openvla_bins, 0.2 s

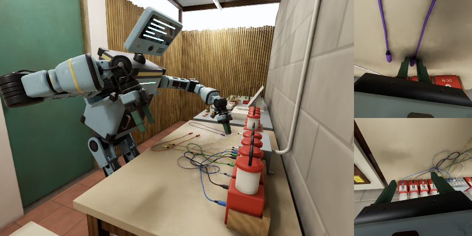R -105 21 649, 38 91 17, 14 -24 96, 90. L 355 96 1279, 25 97 -9, 77 -14 62, 21. Base. Camera 413, 3 -97 -25

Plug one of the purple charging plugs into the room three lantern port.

128 128 128 128 128 128 209 128 125 127 128 128 128 0 128 128 128
